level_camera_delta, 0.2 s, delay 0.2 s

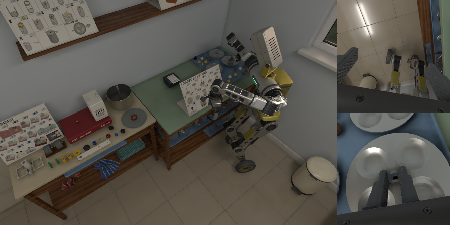R 615 1302 1814, -40 71 58, 82 0 57, 18. L 249 988 844, 0 100 0, -12 0 99, 110. Base. Camera 2154, -2 76 64, 100 3 0

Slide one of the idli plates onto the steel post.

R443439461500478500482 L500501499500500500500 B500500500
